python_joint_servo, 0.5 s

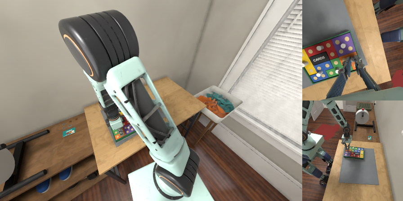R joints -34 28 -9 126 9 27 103, 373 166 65, 0 -1 -100, -100 -9 1, 14. Torso joints 365. Base. Camera -5 104 703, 65 -27 -71, -39 -92 0
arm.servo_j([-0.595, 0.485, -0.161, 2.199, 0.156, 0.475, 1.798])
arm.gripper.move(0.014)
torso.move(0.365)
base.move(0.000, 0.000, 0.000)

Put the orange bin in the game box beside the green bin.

arm.servo_j([-0.594, 0.487, -0.160, 2.199, 0.157, 0.472, 1.797])
arm.gripper.move(0.026)
